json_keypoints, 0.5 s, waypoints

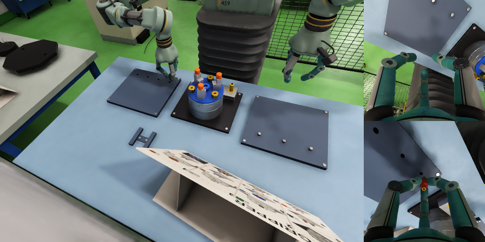R 363 -202 45, 0 0 -100, -29 96 0, 13, tips 0 -15 146, 11 7 146, -13 8 146. L 386 259 178, 0 0 -100, 85 -53 0, 39, tips 0 28 147, 24 -14 147, -24 -14 147. Base. Camera 937 171 590, -52 -32 -79, -41 91 -10
{"right": {"points": [363.3, -201.7, 165.2, 367.7, -217.6, 45.2, 358.1, -186.0, 45.2], "thumb": [0.0, -14.6, 146.4], "index": [11.5, 7.0, 145.9], "middle": [-13.3, 7.7, 146.3]}, "left": {"points": [386.5, 258.9, 297.9, 411.6, 243.4, 177.9, 361.3, 274.7, 177.9], "thumb": [0.0, 27.5, 147.0], "index": [23.8, -13.6, 146.5], "middle": [-24.4, -13.9, 146.9]}, "base": [0.0, 0.0, 0.000]}

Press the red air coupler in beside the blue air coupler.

{"right": {"points": [362.7, -96.7, 225.2, 368.2, -104.8, 105.2, 356.0, -89.0, 105.2], "thumb": [0.0, -9.5, 144.4], "index": [6.4, 4.1, 143.9], "middle": [-7.2, 3.6, 143.3]}, "left": {"points": [386.9, 260.1, 297.5, 412.1, 244.4, 177.4, 361.6, 275.8, 177.5], "index": [23.6, -13.2, 146.3], "middle": [-24.2, -13.9, 146.9]}}
